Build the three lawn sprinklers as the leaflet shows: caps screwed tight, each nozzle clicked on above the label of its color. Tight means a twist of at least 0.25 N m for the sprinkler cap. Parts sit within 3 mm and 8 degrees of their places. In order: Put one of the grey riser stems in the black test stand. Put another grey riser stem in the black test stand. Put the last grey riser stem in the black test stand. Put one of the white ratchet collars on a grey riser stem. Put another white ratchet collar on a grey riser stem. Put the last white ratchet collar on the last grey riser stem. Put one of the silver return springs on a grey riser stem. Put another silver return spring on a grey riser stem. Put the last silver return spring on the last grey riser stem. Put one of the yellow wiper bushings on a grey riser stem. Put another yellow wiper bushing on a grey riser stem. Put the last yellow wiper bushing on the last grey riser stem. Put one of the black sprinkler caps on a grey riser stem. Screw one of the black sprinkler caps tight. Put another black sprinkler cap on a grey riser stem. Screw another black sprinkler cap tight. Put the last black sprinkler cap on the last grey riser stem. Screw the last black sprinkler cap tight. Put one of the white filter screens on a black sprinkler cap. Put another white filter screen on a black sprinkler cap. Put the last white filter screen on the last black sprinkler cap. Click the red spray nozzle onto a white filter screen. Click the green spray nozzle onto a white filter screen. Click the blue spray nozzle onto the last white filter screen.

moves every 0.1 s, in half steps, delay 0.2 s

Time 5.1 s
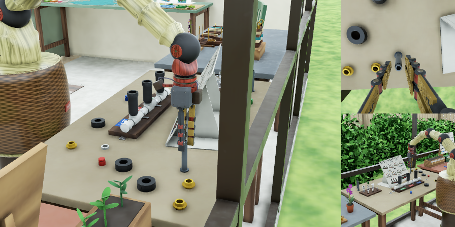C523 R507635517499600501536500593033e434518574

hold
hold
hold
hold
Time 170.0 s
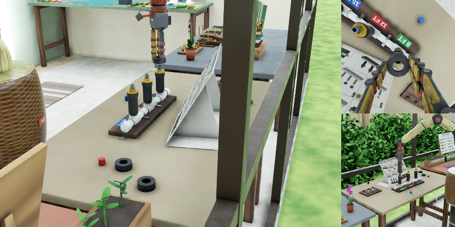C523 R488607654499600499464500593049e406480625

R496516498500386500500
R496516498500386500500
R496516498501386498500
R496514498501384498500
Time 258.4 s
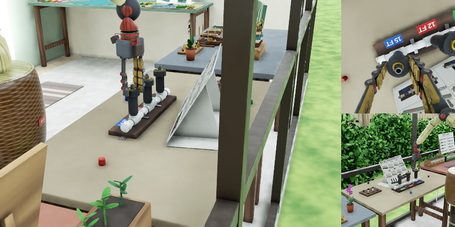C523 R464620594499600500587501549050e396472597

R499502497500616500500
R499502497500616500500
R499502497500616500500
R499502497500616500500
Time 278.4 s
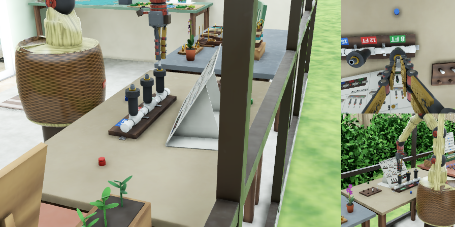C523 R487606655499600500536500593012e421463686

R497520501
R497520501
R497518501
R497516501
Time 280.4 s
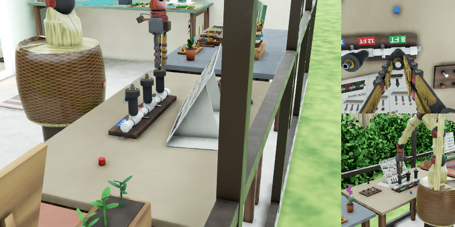C523 R487612655499600500536500593027e424465685

R502474505500500500503
R516470518
R531476535
R552494552
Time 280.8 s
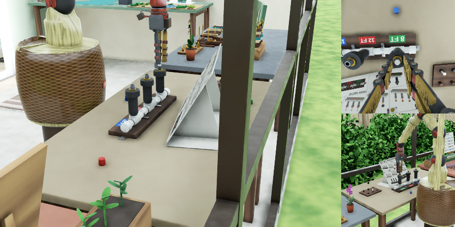C523 R490607657499600500536500593027e422464686

R561514565
R564530569
R564536569
R562540568
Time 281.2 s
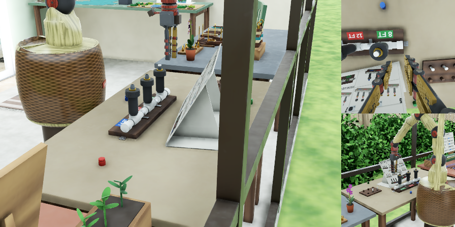C523 R501609669499600499536501593030e430467691

R561542565
R560546563
R560548563
R559548565
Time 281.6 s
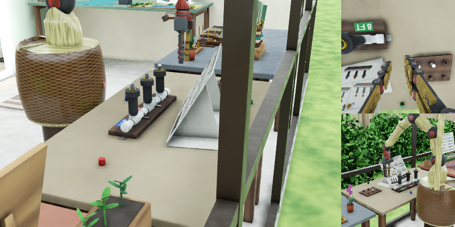C523 R515618683498600499536501593030e443474695

R559550565
R558552562
R555552559
R549546549
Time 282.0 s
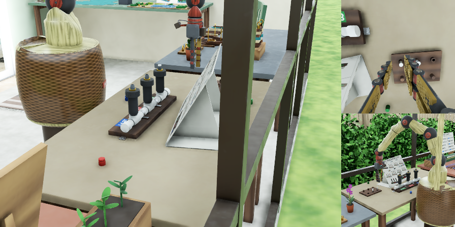C523 R528629697498600499536502593030e456485702

R538540538
R524532525
R513522514
R507512505
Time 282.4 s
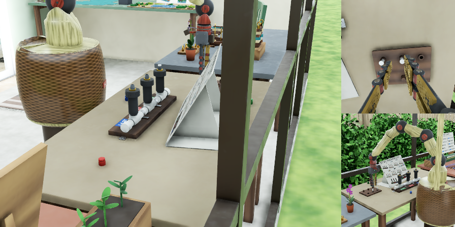C523 R537637706498600499536501593030e464494706

hold
hold
hold
hold
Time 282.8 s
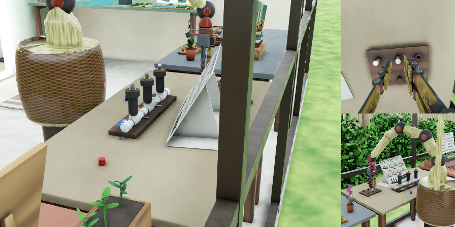C523 R538639707499600499536501593030e465495706

hold
R497500497
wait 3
R498510499
R498518499
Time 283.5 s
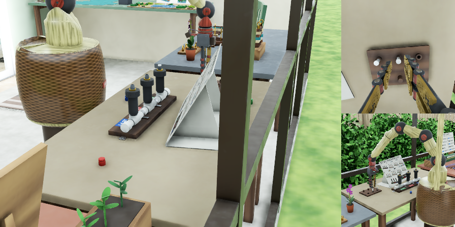C523 R538639707499600499536501593030e465495706

R498524499
R500522500
R498520499
R498514499
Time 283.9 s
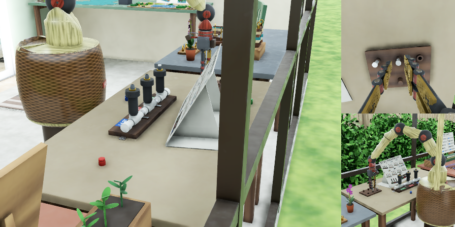C523 R538643707499600499536501593030e467498706

hold
hold
R498500499500498500479
hold
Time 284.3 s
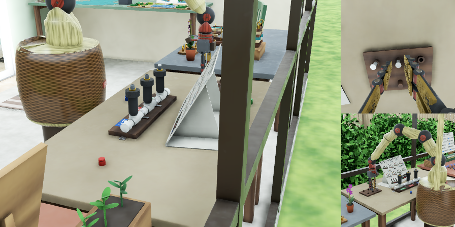C523 R538645707499600499536501593030e467499706

hold
hold
hold
hold
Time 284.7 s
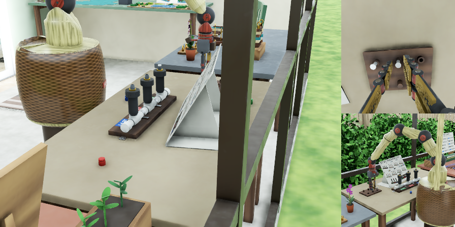C523 R538645707499600499535501594015e467499706

hold
hold
hold
hold
R498490499
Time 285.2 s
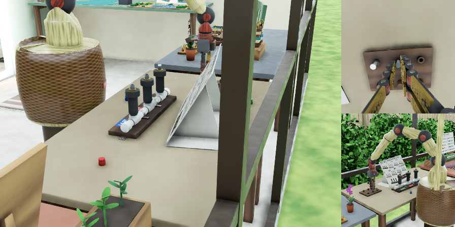C523 R538645707499600499535501594011e467499706

R498478499
R498460499
R494448493
R484444467
R468450438
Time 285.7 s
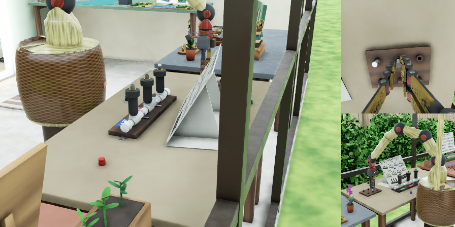C523 R538637706499600499535501594011e464494706

R456458420
R454462415
R453466412
R451466412
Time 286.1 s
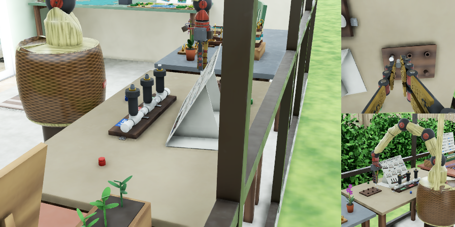C523 R531628693500600500535500594011e456484698

R447468414
R447468416
R445468415
R442468417
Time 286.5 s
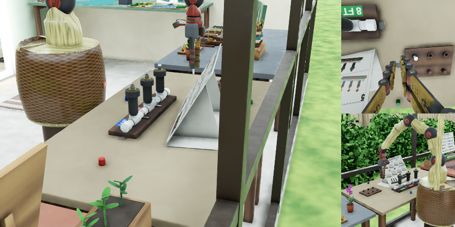C523 R519620673500600500535500594011e446477690

R439468419
R437468423
R435470424
R432472425499502502500
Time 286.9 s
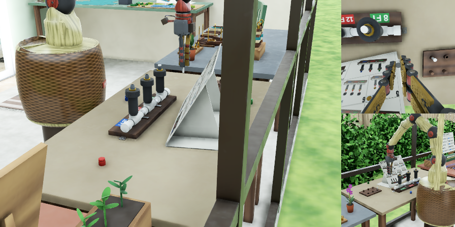C523 R507612656500600500535500594011e436471683

R429472426
R427472427
R426472429
R427474432
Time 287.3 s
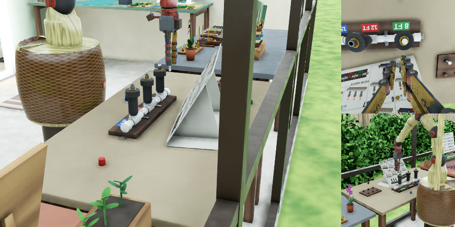C523 R492606640500600501536499593011e425466679

R436478440
R448486454
R462494466
R475500478
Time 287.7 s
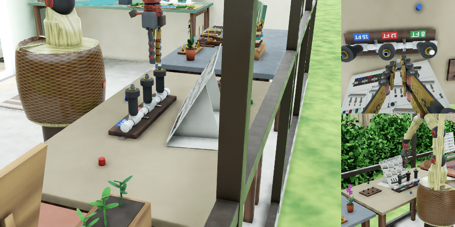C523 R478601627500600501536499593011e417463676

R487500490
hold
hold
hold
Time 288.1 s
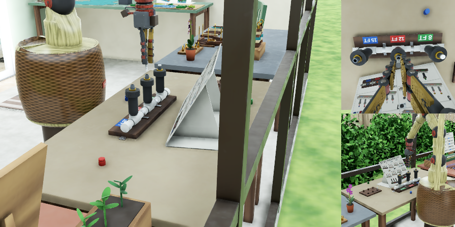C523 R475601624499600501536500593011e416463675

R497502501
hold
hold
R498502504
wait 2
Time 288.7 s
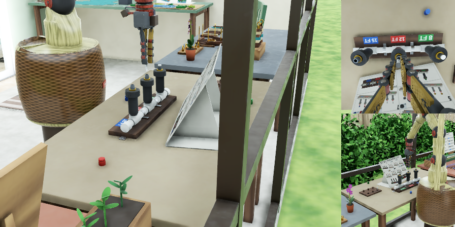C523 R475601624499600500536500593011e416463675

hold
R499510502
R498520504
R498522504
R497516501
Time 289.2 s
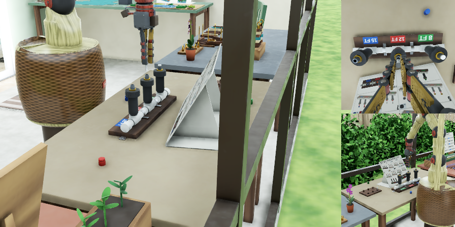C523 R475603625499600501536500593011e417464674

R497512501
R497512501
R499514502
R497518501
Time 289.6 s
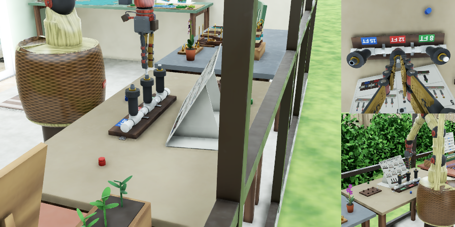C523 R475606625499600500536500593011e418465673

R497520501
R497522501
R497520501
R497514501
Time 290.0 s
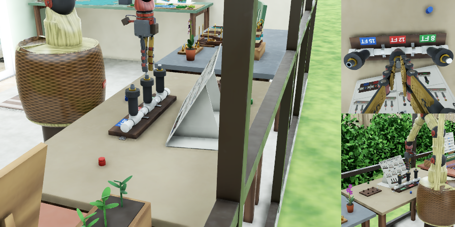C523 R475610625499600500536500593011e420467672

R497508501
hold
hold
R498502504500500500516
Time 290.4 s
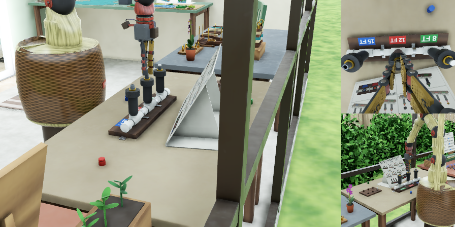C523 R475612625499600500536500593011e421468671

hold
hold
hold
R497502501
hold
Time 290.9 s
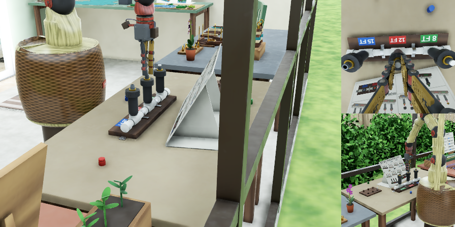C523 R475612625499600500536500593022e421468671

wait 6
R499500502
hold
hold
hold
R499486502
R504472502500500500503
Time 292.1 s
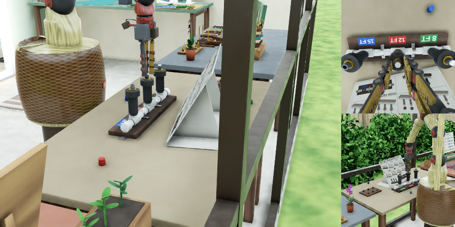C523 R475612625499600500536500593027e421468671

R525466508
R549474519
R568492540
R574510560
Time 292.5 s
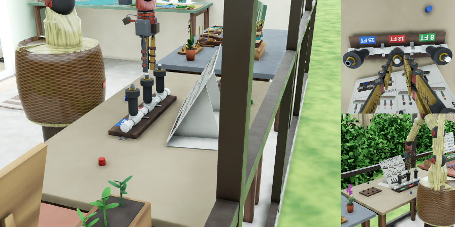C523 R481606626499600500536500593027e421466674

R574520571
R567526577
R564532580
R561536581
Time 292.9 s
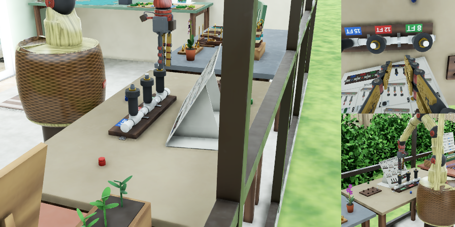C523 R495609638498600500536501593030e431469678

R559538582
R554540582
R552542581
R552542581
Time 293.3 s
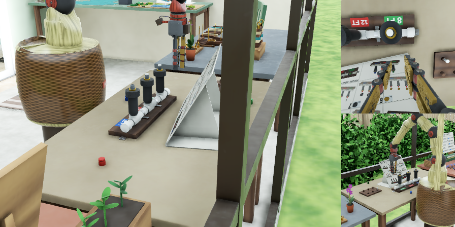C523 R509616656498600500536501593030e441475683

R552544581
R551546580
R551548580
R549548578
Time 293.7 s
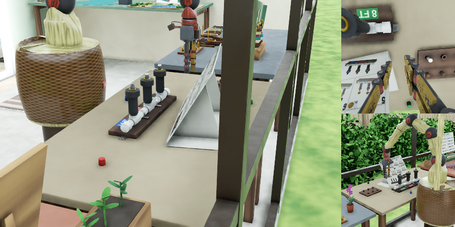C523 R522626675498600499536501593030e452482691

R542544566
R533538551
R522528535
R513520521
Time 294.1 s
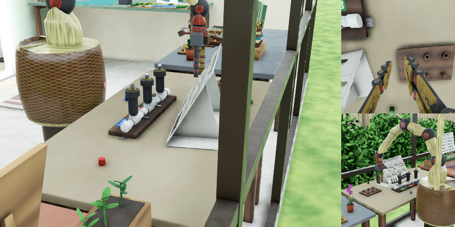C523 R531636690498600499536501593030e461491697

R505512509
hold
hold
hold
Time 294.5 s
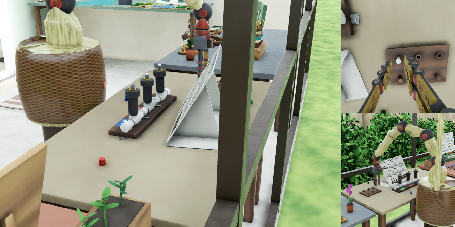C523 R533639693498600500536501593030e463493699

hold
hold
R497500497
hold
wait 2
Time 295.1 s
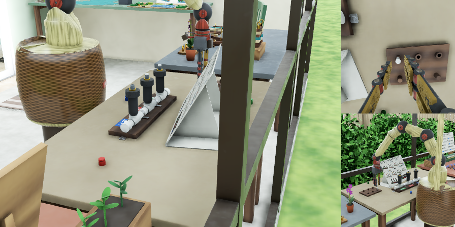C523 R533638692499600500536501593030e463493698

R498510499
R498520499
R498526499
R498524499
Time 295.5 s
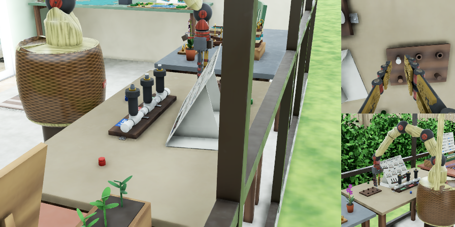C523 R533641692499600500536501593030e463494698

R498518499
R498514499
hold
hold
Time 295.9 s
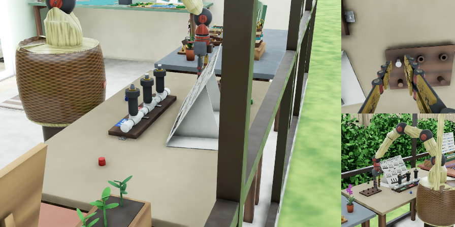C523 R533645692499600500536501593030e465497698

R498500499500498500479
hold
hold
hold
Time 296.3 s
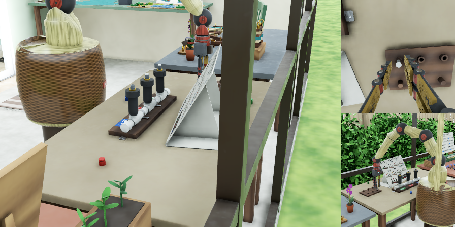C523 R533645692499600500535501594030e465497698

hold
hold
hold
hold
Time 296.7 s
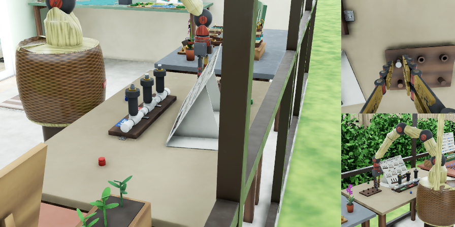C523 R533645692499600500535501594013e465497698

hold
hold
R498500499501500498497
R498500499501500498497
R496500498500500500497
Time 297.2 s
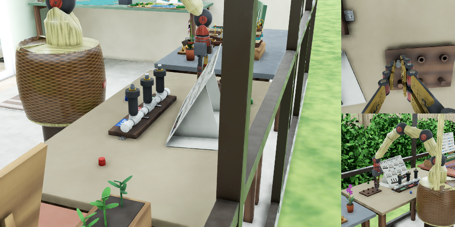C523 R533645692499600500535501594012e465497698

R498502499500500500497
R498502499500500500497
hold
hold
